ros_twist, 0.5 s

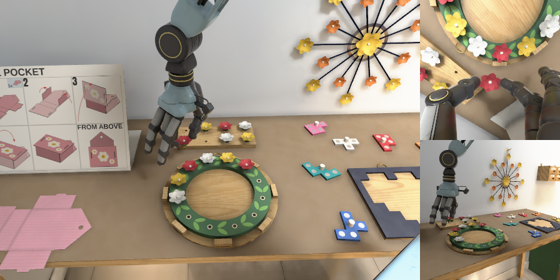R 711 145 92, 1 3 -100, -17 99 3, 38, tips 0 -31 176, 30 100 174, 0 30 178, -30 100 174. Camera 162 425 593, 64 -43 -64, -56 -83 -1

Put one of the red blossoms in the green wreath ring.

twist: {linear: {x: -0.203, y: 0.111, z: -0.001}, angular: {x: 0.00, y: 0.00, z: 0.00}}
gripper: {position: 0.024}
thumb: {thumb_x: 0.000, thumb_y: 0.000, thumb_z: 0.000}
index: {index_x: 0.000, index_y: 0.000, index_z: 0.000}
middle: {middle_x: 0.000, middle_y: 0.000, middle_z: 0.000}
ring: {ring_x: 0.000, ring_y: -0.005, ring_z: 0.002}
